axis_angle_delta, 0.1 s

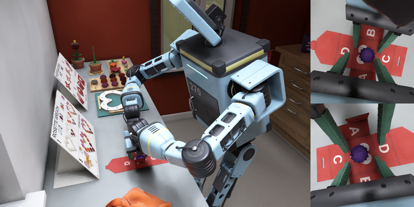R 401 -44 17, 8 57 -81, 99 -14 0, 62. L 419 -4 46, -5 -35 -94, -99 14 0, 65. Base. Camera 702 914 860, -33 -81 -49, -92 39 -2

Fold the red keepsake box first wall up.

right position: 0.0 -0.1 -0.5; rotation: -0.98 -0.03 -0.19 0.7
left position: -0.2 0.4 1.3; rotation: -0.02 -0.06 1.00 4.3; gripper: 6.5
base: 0.0 0.0 0.0
